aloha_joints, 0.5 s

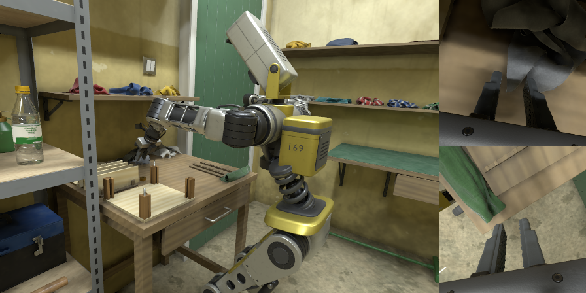R joints 117 75 -104 137 -78 87 -9, 310 -243 942, 9 9 -99, 94 -34 6, 18. L joints 94 5 -118 51 -99 48 57, 688 65 845, 58 1 -82, 1 -100 0, 28. Torso joints 333. Base. Camera -298 791 1182, 57 -79 -22, -80 -59 6
[1.645, 0.085, -2.065, 0.882, -1.726, 0.844, 1.004, 0.25, 2.047, 1.313, -1.811, 2.394, -1.368, 1.511, -0.155, 0.16, 0.333, 0.000, 0.000, 0.000]

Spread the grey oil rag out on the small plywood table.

[1.578, 0.050, -2.054, 0.783, -1.703, 0.826, 0.935, 0.25, 2.047, 1.313, -1.811, 2.394, -1.368, 1.511, -0.154, 0.16, 0.333, 0.000, 0.000, 0.000]
